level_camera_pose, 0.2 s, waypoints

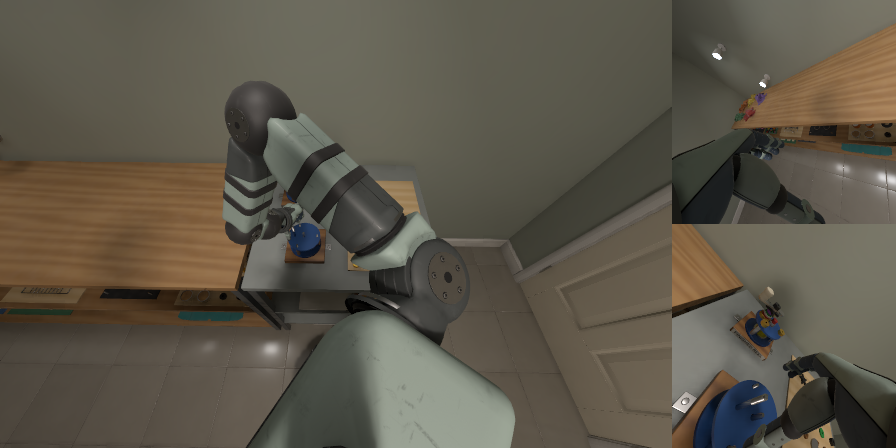R -132 587 409, 10 99 10, 25 -13 96, 81, tips 13 -10 103, 20 90 104, 5 89 105, -8 34 55. L -532 312 -29, 0 100 0, 81 0 -59, 81, tips 13 10 103, 18 -89 104, 3 -89 105, -11 -90 102. Base. Head -54 55. Camera 734, 0 82 57, 100 0 0
R467647352510599510525487596081t500500500i500500500m500500500r500500500 L367578243500600500581500441081t500500500i500500500m500500500r500500500 B500500500 E500500

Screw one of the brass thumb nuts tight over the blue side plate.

R469647353510599510525487596078t500504501i500491501m500495500 E503499
